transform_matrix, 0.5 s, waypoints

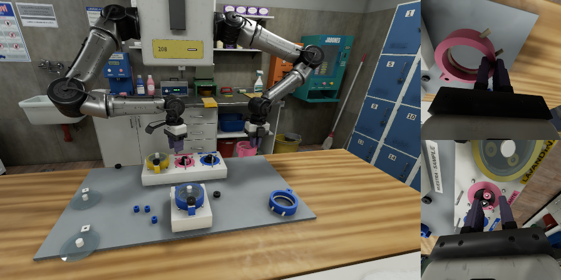R 270 -34 139, 0 0 -100, -87 -50 0, 30. L 258 317 121, 0 1 -100, -3 100 1, 12. Base. Camera 1000 -37 504, -89 18 -42, 19 98 2
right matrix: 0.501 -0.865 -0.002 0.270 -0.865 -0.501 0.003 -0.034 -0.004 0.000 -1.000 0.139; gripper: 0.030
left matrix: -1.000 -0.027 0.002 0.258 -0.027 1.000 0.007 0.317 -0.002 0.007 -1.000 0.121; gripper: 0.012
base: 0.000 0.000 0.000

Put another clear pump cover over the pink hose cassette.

right matrix: -0.064 -0.998 -0.003 0.322 -0.998 0.064 -0.001 -0.154 0.001 0.002 -1.000 0.142
left matrix: -0.876 -0.482 0.000 0.251 -0.482 0.876 0.005 0.134 -0.003 0.004 -1.000 0.180; gripper: 0.000
